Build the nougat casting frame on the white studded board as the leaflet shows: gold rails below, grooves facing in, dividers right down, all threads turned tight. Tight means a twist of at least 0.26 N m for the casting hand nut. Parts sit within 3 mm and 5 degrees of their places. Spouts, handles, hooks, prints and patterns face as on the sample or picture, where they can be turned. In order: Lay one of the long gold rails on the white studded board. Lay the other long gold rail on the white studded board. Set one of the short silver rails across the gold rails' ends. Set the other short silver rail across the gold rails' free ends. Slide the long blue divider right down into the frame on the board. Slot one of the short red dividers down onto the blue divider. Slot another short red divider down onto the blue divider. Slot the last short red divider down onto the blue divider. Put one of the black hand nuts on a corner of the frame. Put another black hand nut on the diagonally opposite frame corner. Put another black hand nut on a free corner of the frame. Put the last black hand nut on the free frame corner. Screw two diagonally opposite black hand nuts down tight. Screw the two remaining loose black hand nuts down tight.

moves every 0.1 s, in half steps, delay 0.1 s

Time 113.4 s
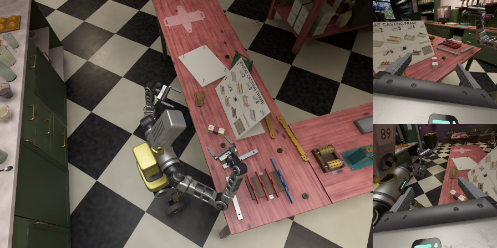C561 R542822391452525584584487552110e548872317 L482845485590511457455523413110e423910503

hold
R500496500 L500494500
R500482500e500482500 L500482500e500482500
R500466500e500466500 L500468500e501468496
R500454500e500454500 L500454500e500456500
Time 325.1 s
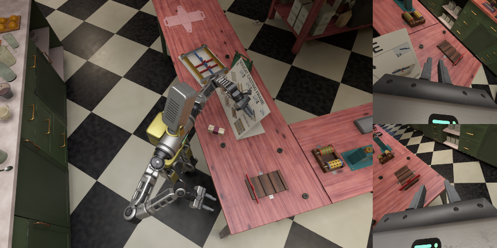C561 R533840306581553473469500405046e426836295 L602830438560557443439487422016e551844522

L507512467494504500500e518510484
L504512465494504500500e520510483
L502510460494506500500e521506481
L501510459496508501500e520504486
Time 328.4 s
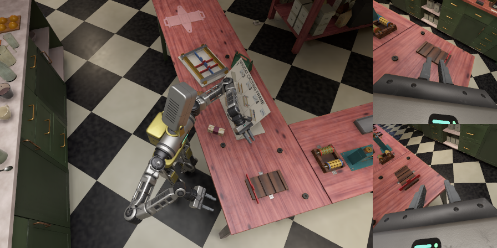C561 R533840306581553473469500405046e427837295 L598840397551552432420500440019e571833503

L505544438503514503506
L506554425504516501500
L506558419504516501500
L506562416504518501500
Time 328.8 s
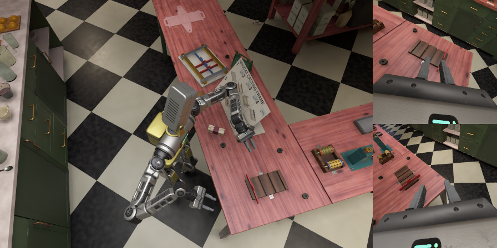C561 R533840306581553473469500405046e427837295 L599850383543555428414500449025e578837491

L506564419503518503504e523518433
L508564421503516503500
L506562422504516501500
L506566422504518501500
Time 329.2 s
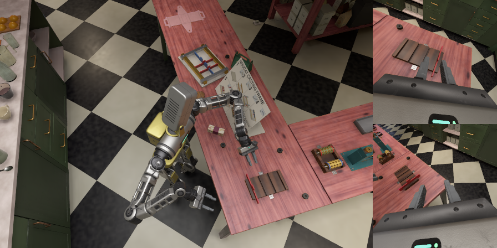C561 R533840306581553473469500405046e427837295 L601863365533558425408500460029e582841476

L506566425504516501500
L506562433504514501500
L504552445503512500500
L504536462501508501500
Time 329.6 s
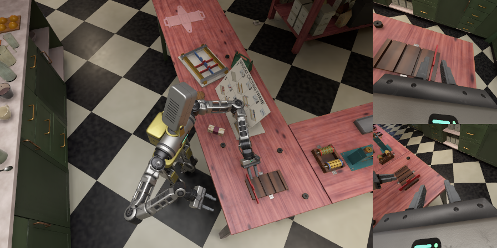C561 R533840306581553473469500405046e427837295 L602877350523561424404500471029e583847462

L503520477500504500500
L501510490500502500500
L501504496
hold
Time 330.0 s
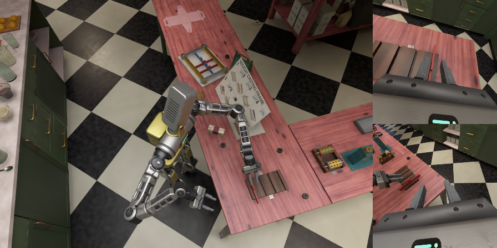C561 R533840306581553473469500405046e427837295 L602881345520561424403500474029e583848459

L500500500
hold
hold
L501510496
L503520489
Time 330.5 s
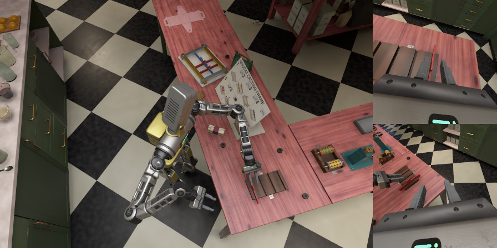C561 R533840306581553473469500405046e427837295 L602882345521561423403500474029e583848459

L504536482
L505544480501502499500
L504548484e496516479
L503544489500500500500e496514487
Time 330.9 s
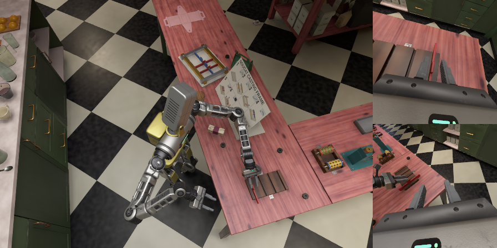C561 R533840306581553473469500405046e427837295 L603891341520562424403501475029e582852454

L501536496
L500524500
L500510500
hold
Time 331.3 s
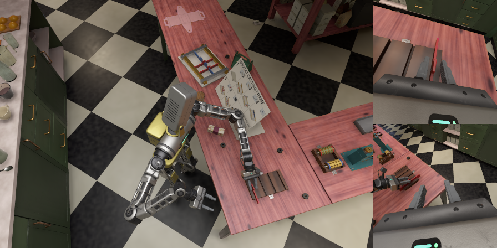C561 R533840306581553473469500405046e427837295 L604896341520561424403500475029e581854453

L500500500
L500500500500500500472
hold
hold
hold
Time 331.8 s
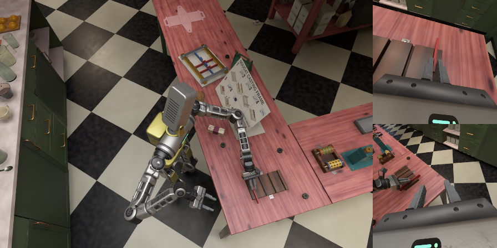C561 R533840306581553473469500405046e427837295 L604896340520561424403500475006e581854453

hold
hold
L500484500
L499466501
L499442504
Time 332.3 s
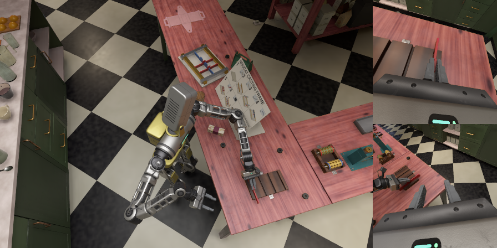C561 R533840306581553473469500405046e427837295 L603893341520561424403500475006e582853454

L500424511500498500500
L500414528500494500500
L499416550499490501500
L498428571497486500500e504464571
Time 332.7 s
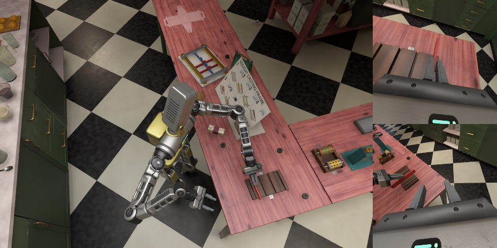C561 R533840306581553474469500405046e427837295 L603876347523561424404500470006e583845460

L497440583496482499500
L495448591497480497500
L497452592499480499500
L498454593497482500500
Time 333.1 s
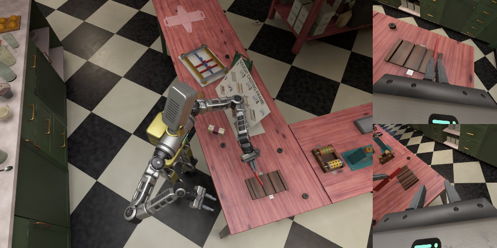C561 R533840306581553474469500405046e427837295 L602864366535559427410500457006e582840477

L497454595496482499500
L495456596497480497500
L495456596499480499500
L497458598499480499500e457478578
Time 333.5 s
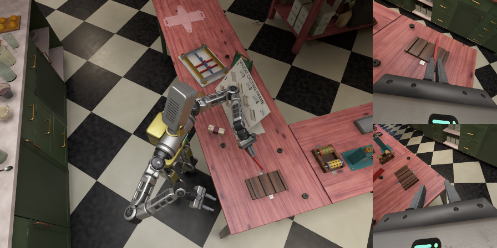C561 R533840306581553474469500405046e427837295 L601854386546556431417500445006e576837495

L497460598499480499500
L497460598497478497500
L497462598496478499500
L497466589499482499500
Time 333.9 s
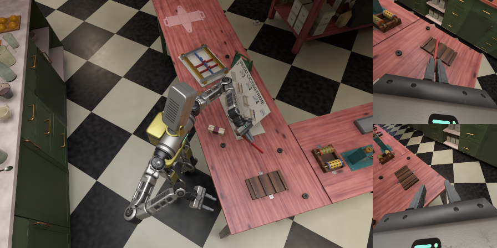C561 R533840306581553474469500405046e427837295 L601845407557554438426500432006e564834511

L498470576499486499500
L499480555499488499500
L499488535499492499500
L499494516500496500500
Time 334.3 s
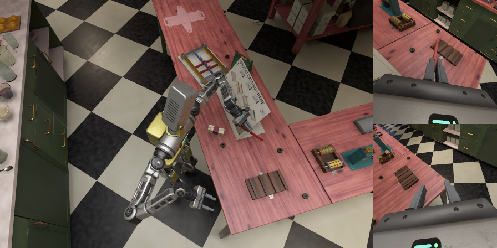C561 R533840306581553473469500405046e427837295 L600841420563553443433500426006e555834519

hold
hold
hold
B499500501
B497500508
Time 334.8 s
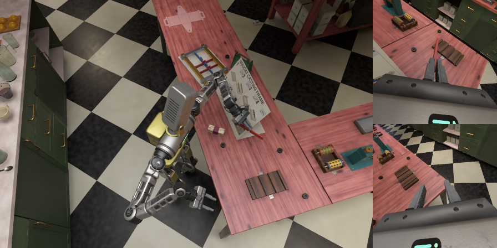C561 R533840306581553473469500405046e427837295 L600840421563553443433500426006e555834520

B492500520
L500500503 B486500535
R500498503 B480499548
B476498559
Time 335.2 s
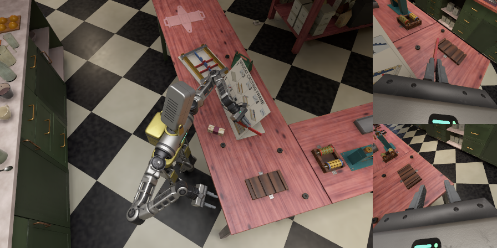C561 R538840313582553480476500403046e434837294 L596840432567553448439500421006e540834530

L497500503 B473498567
R500500500 B471498572
B470498573
L500498500 B471498571
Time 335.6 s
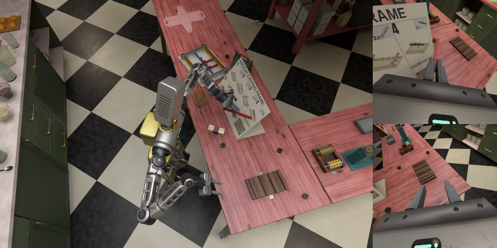C561 R547840334585553497496500400046e451837294 L579841463576553463456500410006e504834547

B473499567
B476499559
B481499548
L501500497 B486499536
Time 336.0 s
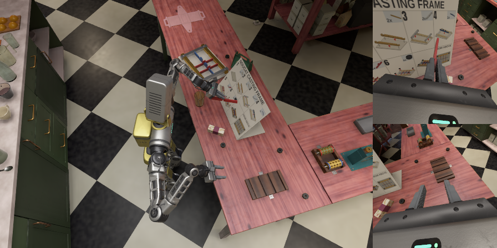C561 R552840355584553513515500401046e464837297 L559840488582553478474500404006e471834555

R501502497 B492500522
B498500510
R499500498 L504502499 B505500510
B513500522
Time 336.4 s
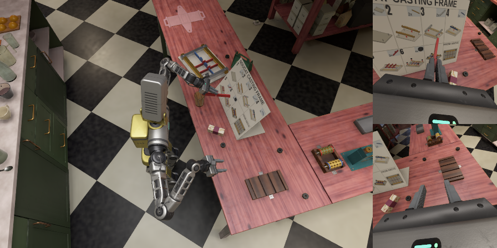C561 R553840361583553518521500402046e468837298 L552840494583553483480500402006e463834557

B521501537
R505502503 L501502504 B528501551
B533502561
R502502502 B537502569
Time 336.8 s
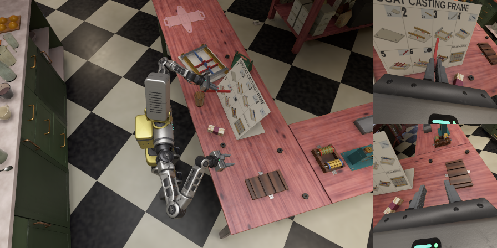C561 R570840376580553528533500406046e497837304 L553840507585553493492500400006e456834559

R500500502 L500500502 B539503573
L500500502 B539503574
B538503571
B535502566
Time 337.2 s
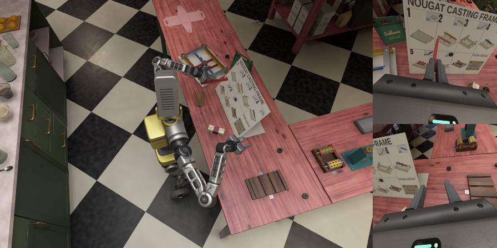C561 R595840407572553545553500415046e540837321 L550841532584553511513500401006e443834561

B531502557
B525501546
B518501533
L500498498 B509500519
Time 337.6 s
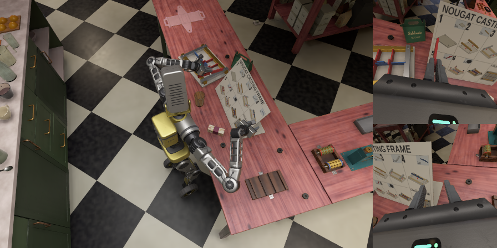C561 R609840433564553555565500424046e565837337 L544841549581553525529500404006e435834561

hold
R497498495 L499498496
hold
hold
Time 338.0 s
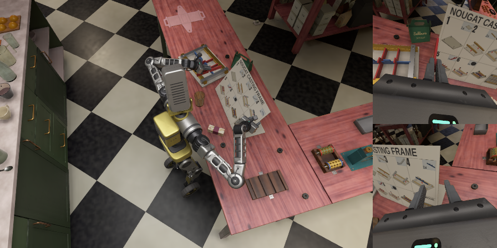C561 R609840436563553557567500426046e566837338 L543840550581553526531500405006e435834561

hold
L500500516500496500500
L496500538499492502500
L495500565499488502500
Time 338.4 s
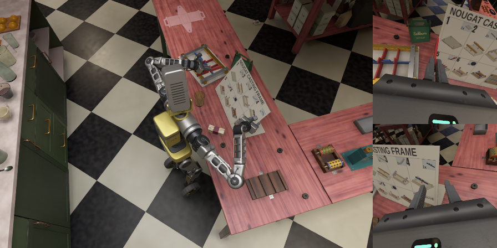C561 R610840436563553557567500426046e566837338 L543840553580553528533500406006e434834560

L494500585499482502500
L493502599499480502500
L491506607499480502500
L488510610499480504500
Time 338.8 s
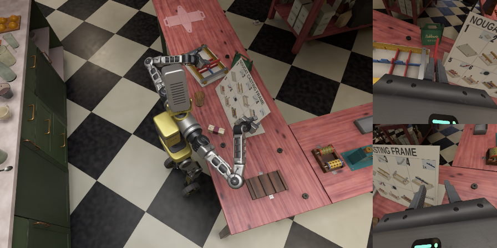C561 R610840436563553557567500426046e566837338 L542841571575555537544500410006e433834560

L486516608499482504500
L487524606499486502500
L485530604498490501500
L482536601498492501500
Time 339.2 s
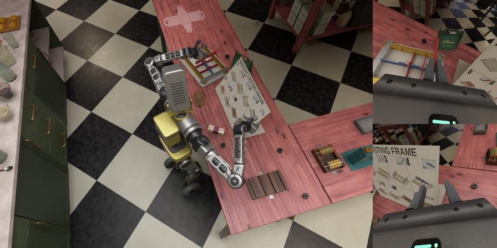C561 R610840436563553557567500426046e566837338 L539845595569557545555500416006e433835560

L481542596499494504500
L480548592499498504500
L481552590499502502500
L480560586499504502500
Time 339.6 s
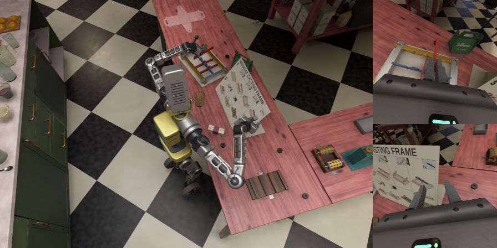C561 R610840436563553557567500426046e566837338 L535854616566559546557500418006e435836561

L477566581499506504500
L478568575499508502500
L480572569499508502500
L485576550499506502500
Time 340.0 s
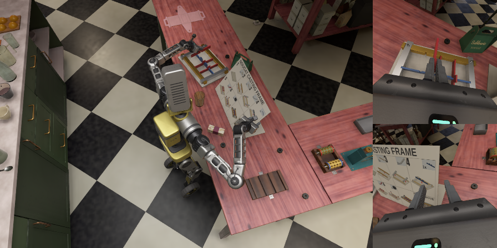C561 R610840436563553557567500426046e566837338 L531869633568561541552500415006e440839562

L490574529e519510507
L495556513
L497532503
L499520498
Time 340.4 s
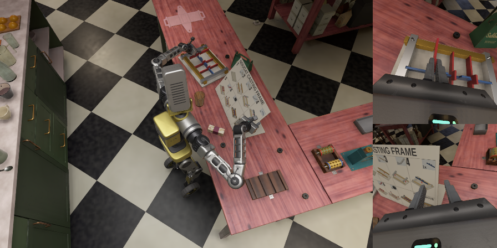C561 R610840436563553557567500426046e566837338 L529882639568561540551500414006e443841563

L501508498
hold
hold
L500500500
hold
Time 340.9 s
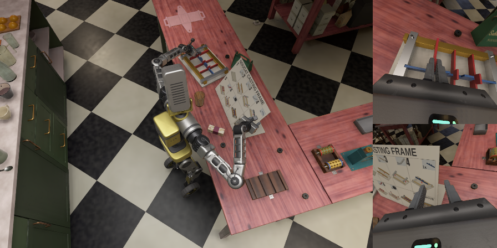C561 R610840436563553557567500426046e566837338 L529884638568561540551500414006e443841563

hold
L502504501
L502508501
L500508500
L499508502
L500508500
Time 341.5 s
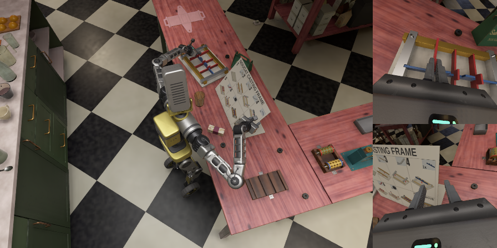C561 R610840436563553557567500426046e567837338 L529886638568561540551500414006e444842563

L500508500
L500506500
L500506500
L500510500
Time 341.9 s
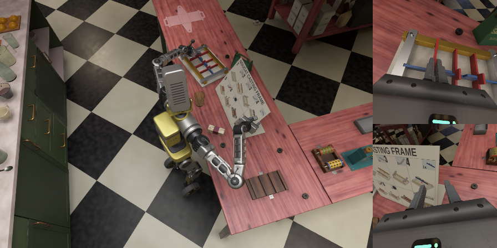C561 R610840436563553557567500426046e566837338 L529887638568561540551500414006e444842563

L500512500
L500512500
L500510500
L500510500
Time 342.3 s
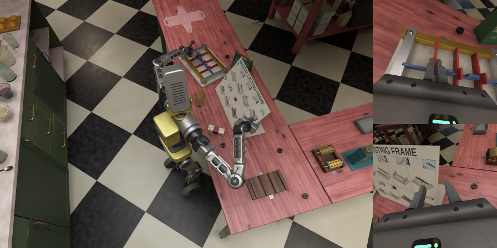C561 R610840436563553557567500426046e566837338 L529890639568561540551500414006e444843563

L500510500
L500510500
L500508500
L500506500
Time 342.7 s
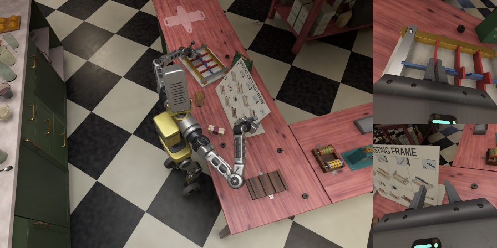C561 R610840436563553557567500426046e566837338 L529892639568561540551500414006e445844563

hold
hold
hold
L500506500
L500512500499500502510
